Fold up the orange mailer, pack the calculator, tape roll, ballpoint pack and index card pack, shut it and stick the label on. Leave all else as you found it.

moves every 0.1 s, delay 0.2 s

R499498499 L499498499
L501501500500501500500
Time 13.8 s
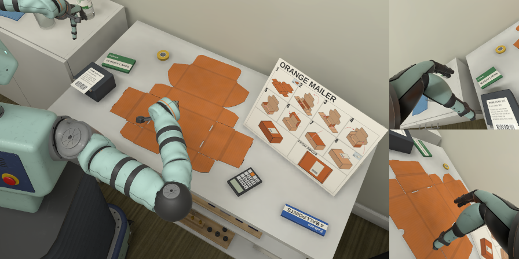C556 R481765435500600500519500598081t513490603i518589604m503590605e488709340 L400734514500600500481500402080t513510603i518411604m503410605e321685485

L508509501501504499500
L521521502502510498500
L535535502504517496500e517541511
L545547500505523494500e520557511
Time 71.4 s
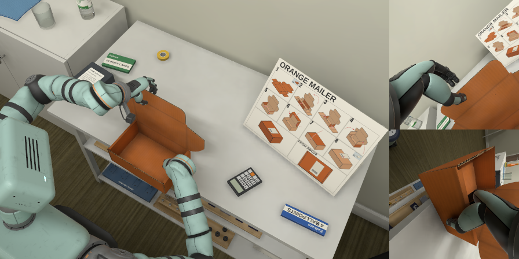C556 R488803410542586529418521554004t510532603i515548603m504548603e505782320 L468728434524594525447534422027t513481605i518441606m504440605e385727437

L502520504t500498500i500501500m500501500
L500520500t500491498i500506498m500503499
L500518499t500498500i500503500m500502500
L499511499501500499500t500495500i500505500m500505500
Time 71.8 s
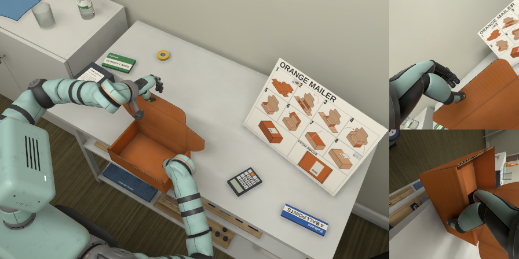C556 R488803410542586529418521554004t510532603i515548603m504548603e505782320 L471736439525594525448534422020t513476605i518445605m504443605e385733437

L498504498502500498500
L498500497502500498500t500496500i500505500m500505500
L498499497504500497500t500495500i500505500m500505500
L494501492509501492500i500505500m500505500
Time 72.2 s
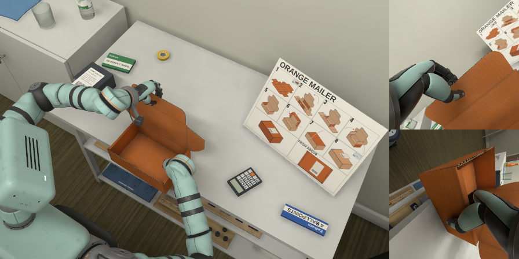C556 R488803410542586529418521554004t510532603i515548603m504548603e505782320 L471740439527593527449537423011t513472605i518449605m504448605e384735437

L490504487515502486500t500496500i500506500m500505500
L487506483519503482500t500495500i500506500m500505500
L487508481522504480500t499500500i500501499m500505500
L487511482523505480500t500492497i499510497m500502499e478518502
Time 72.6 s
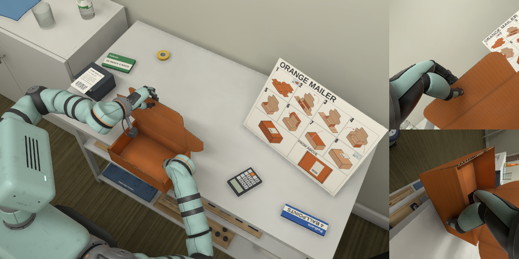C556 R488803410542586529418521554004t510532603i515548603m504548603e505782320 L468740435541581541455557432002t513468605i518453606m504453605e380740437

L488515484524505480500t502477489i498520491m500506496e479514502
L490518486525504481500t505466480i497529485m501510493e485514499
L492521488525503482500t505465478i497532481m501512492e490514496
L493520491523503483500t505467479i498529483e495514495
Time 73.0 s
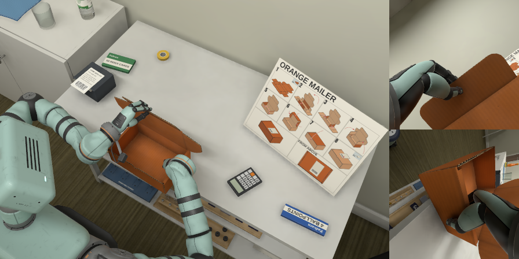C556 R488803410542586529418521554004t510532603i515548603m504548603e506782320 L463743428565546561474588461000t513465604i518451607m503455605e371749438

L495518492520502486500t503474486i498521489m500509495e499513495
Rt506531482i502481491m500490495 L497517494512501492500t501491496i499507497m502504498
L499517496t500501500i500499500m503500500
L501518498499500502500i500499500m501499500
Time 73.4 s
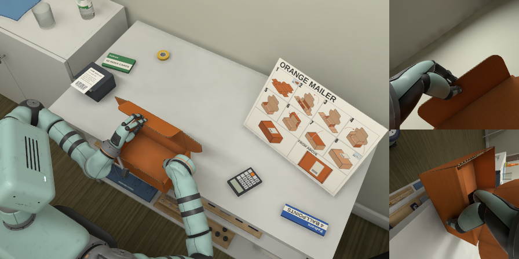C556 R488803410542586529418521554004t510532603i515548603m504548603e506782320 L461750423573510567495599491000t513464603i518455606m503455605e368755436

R501503499 L501520499495500504500m501501500
L501520499493500505500t501501500i500501500m501501500
L502520500493500505500t501503500i500499499m501500499e500506497
L503519501493500505500t501511500i499491499m500494499
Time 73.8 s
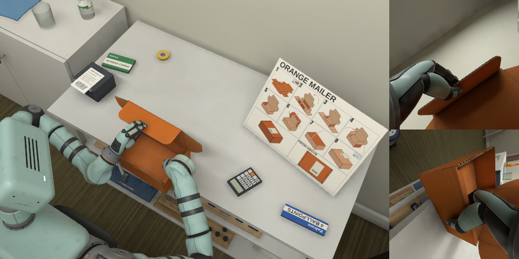C556 R488803410542586529418522554004t510531603i515548603m503548603e506782320 L460758422573513567493599488002t513466604i518452606m505451606e367760434

L503518502492500506500t500518500i499484498m500488498
L503515504493500505500t500520499i499483497m498489497
L503511504495500504500t500510501i500492500m498493497
R501503499499500499500 L502506503497500503500t500502500i501499500
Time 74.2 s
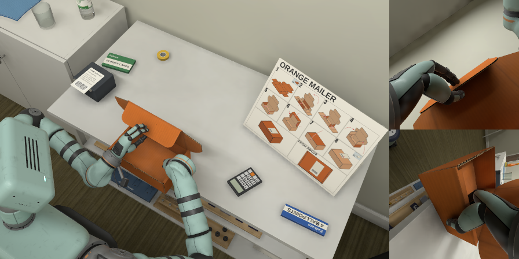C556 R488803410542586529418521554004t510531603i515548603m503548603e506782320 L461766423572525565486597478027t513478604i517441605m506437606e367762432

L501502502i501503501m498505498
Lt500498500m498507499
Li500504500m498508499
Li500503501m499509500
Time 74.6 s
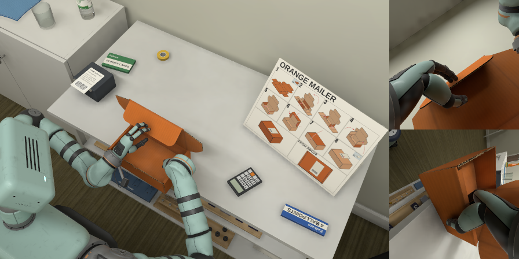C556 R488803410542586529418522553004t510531603i515548603m503548603e506782320 L461768423572529563483595475038t513484604i518436605m503430604e366763432

Li500503501m500510500
Li500501500m500510500
L499499501499499501500m501510499
R501502499 L492495498496499503500i500499499m501508499
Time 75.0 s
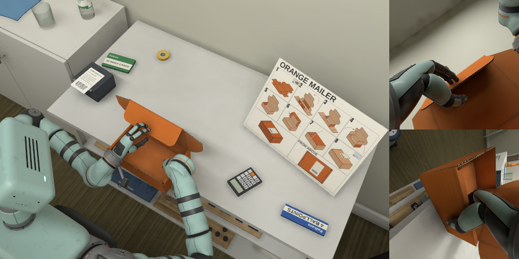C556 R488803410542586529418522553004t510531603i515548603m503548603e506782320 L461768423572529563483595475034t513484604i518439606m502434605e366763432

R500501499 L484490494494499505500i500499500m501507499e490496503
R500500499 L479487492493498506500e487497503
R500499501 L476485496490496508500t500504500i500495500m500499500e485500502
R505499508 L474484514479490513500t500509500i500490500m500489501e483503500
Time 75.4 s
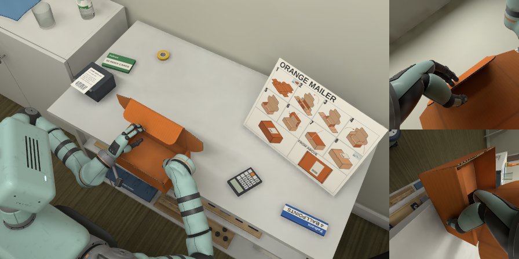C556 R488803410542586529418522553004t510531603i515548603m503548603e506782320 L456765421569537562479593469031t513484604i518439605m503441604e364762433

R510500516 L473486534470485519500t500514500i500485500m500480501e483506497
R514499521500499500500 L468493546467483521500t500518500i500483500m500478501e484506497
R516499523 L464498551467483521500t500519499i500483499m500478500e485502499
R516499524500499500500 L461501553471485519500t500515499i500487499m500485500e483495502
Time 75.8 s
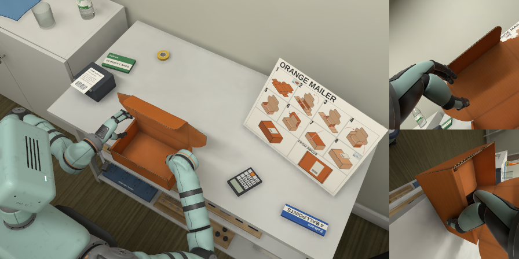C556 R491803415542586529418522553004t510531603i516548603m503548603e506781323 L444761430547571552468569436052t513493604i518427605m503429605e356763433

R516499524 L460503554475487516500m500491500e478486506
R516499524500499499500 L460505554480489513500
R516499524t505531482i501483492 L460506553484491511500
R514499521501499499500 L459508552487493509500
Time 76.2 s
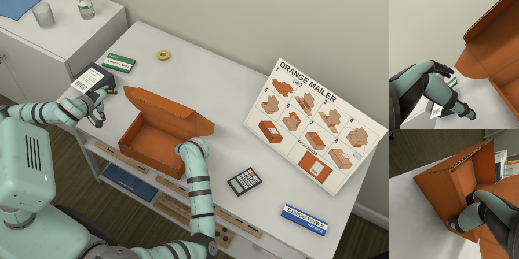C556 R499803427541587529417522551004t510531603i516547603m504548603e505776334 L424764456514597520472523407080t513511603i518411604m503411606e344759434

R511499516t503523489i501487494m500492496 L458508551491494506500
R506498508t501507498i500496499m500498499 L457509550494496504500
R502498502t500499500i499500500m500501500 L457511549496497503500e482500494
Rt500499500i498501500 L457512547498498502500e485502493
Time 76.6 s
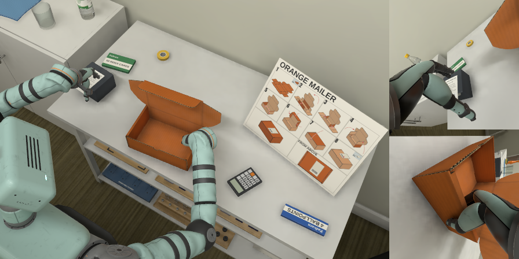C556 R504803434540586530416522550004t510531603i517548603m503548603e505773340 L408767476504600505478506403080t513511603i518411604m503411606e335754434

R500495499499501501500t500499500i499502500m500502500 L457513544500499502500e486501494
R501480498498502509500t500499500i499503500m500503500 L460513537e488502494
R502466498497503517500t501493500i500508501m500507501 L467512528
R503461498495504520500t502486500i501515501m500512501 L482506514
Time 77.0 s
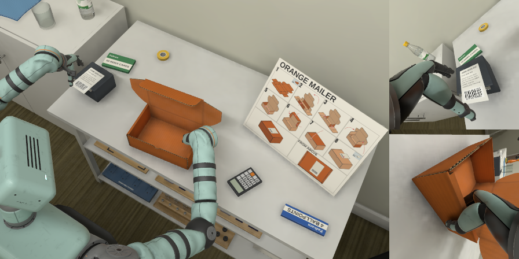C556 R504801435539588529416520551009t510528603i515550604m503550604e505772341 L389773496501600501480501402080t513511603i518411604m503411606e327754432

R503464497495504518500t502488501i502513501m500511501 L495501503
R502479498498502511500t502492501i502507501 L500499499
R501493499
hold
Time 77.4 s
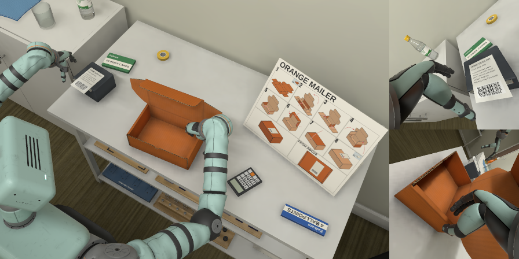C556 R504786434516596522416501554033t511517604i517563605m503562605e508764344 L382776502501600502480502402080t513511603i518411604m503411606e324754430

hold
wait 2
R500499497 L500498498
R501499497
L500498498
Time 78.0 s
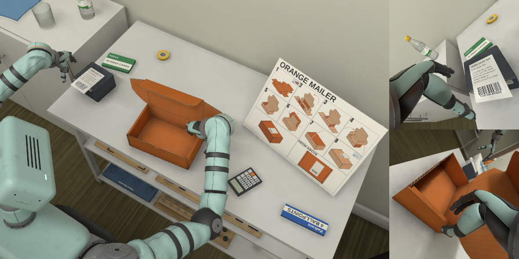C556 R504786434514597522416500554036t512515604i517564606m503563605e509763345 L382776502500600502480502402080t513511603i518411604m503411606e323754430

hold
hold
R504486484497500502500t500497500i500503500m500503500
R510476467495499504500t500492500i500508500m500509500e515493485
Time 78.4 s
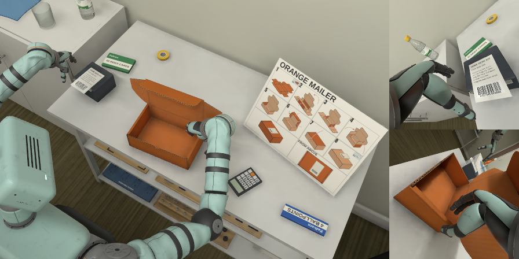C556 R504786434514597522416500554036t512515604i517563606m503563605e509763344 L382776502500600502480502402080t513511603i518411604m503411606e323754430

R516483452493499505500t500486500i500514500m500514500
R519496442492499506500t500483500i500517500m500517500
R520509439492499507500t501481499i500515500m500518500
R520518441491498507500i500513498m500514500
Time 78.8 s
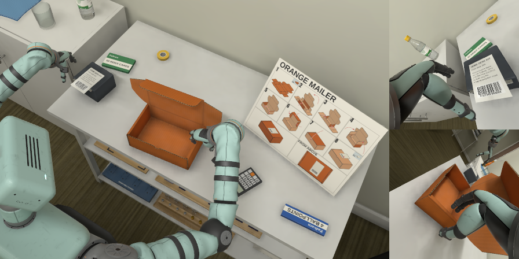C556 R510781414508599513416500554060t512503605i517576606m503576605e517762331 L382776502500600502480502402080t513511603i518411604m503411606e323754430

R517523450492498506500m500508500
R513522461493499504500
R507514477
R501504491498500501500
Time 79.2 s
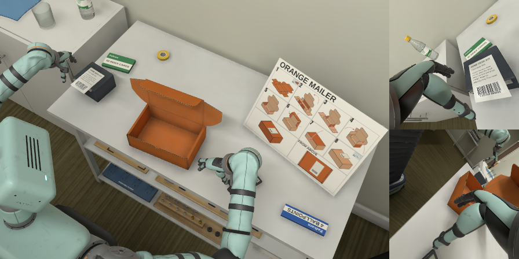C556 R517789394500600504415498552081t513490604i517588604m503589605e521763317 L382776501500600502480502402080t513511603i518411604m503411606e323754430

R499499498
hold
hold
hold
